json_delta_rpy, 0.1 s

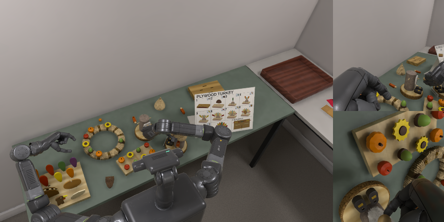R 527 -211 116, 75 -37 -54, -5 79 -61, 7, tips 15 32 124, 16 63 125, 7 45 63, -10 42 56, -22 42 51. L 512 232 262, -30 -70 -65, -75 60 -30, 27, tips 15 -18 124, 15 -76 126, 6 -44 74, -10 -40 66, -22 -39 60. Base. Camera -305 244 1374, 55 -36 -75, -48 -88 7

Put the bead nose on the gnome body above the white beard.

{"right": {"position": {"x": 3.0, "y": 0.9, "z": -3.2}, "rotation": {"roll": -0.7, "pitch": -0.5, "yaw": 0.6}, "grip": 0.00}}
